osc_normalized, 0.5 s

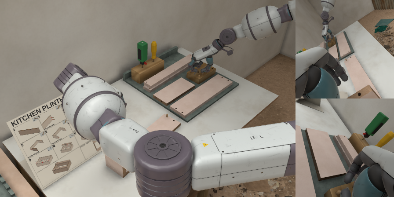R 709 -480 77, 8 1 -100, 86 51 8, 5, tips 24 40 133, 26 77 136, 9 55 93. L 742 252 294, 1 -1 -100, 16 99 -1, 50, tips 21 -23 153, 30 -93 154, 6 -93 154. Base. Camera 189 902 1078, 40 -66 -63, -85 -52 0

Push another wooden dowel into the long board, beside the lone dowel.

[-0.015, 0.008, -0.098, -0.035, -0.006, 0.000, 0.92, 0.000, 0.000, 0.000, 0.000, 0.000, 0.000, 0.000, 0.000, 0.000, 0.000, 0.000, 0.000, 0.000, 0.000, 0.000, 0.16, 0.000, 0.000, 0.000, 0.000, 0.000, 0.000, 0.000, 0.000, 0.000, 0.000, 0.000, 0.000]
